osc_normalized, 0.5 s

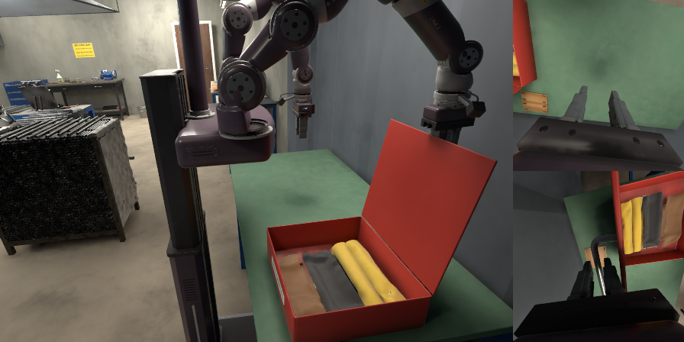R 526 -264 368, 5 1 -100, -100 -2 -5, 22. L 304 205 308, -1 1 -100, 0 100 1, 40. Base. Camera 18 -867 631, 9 91 -40, 99 -12 -4

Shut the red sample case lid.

[-0.004, 0.002, -0.005, 0.000, 0.000, 0.000, 0.68, 0.000, 0.000, 0.000, 0.000, 0.000, 0.000, 0.14, 0.000, 0.000, 0.000]
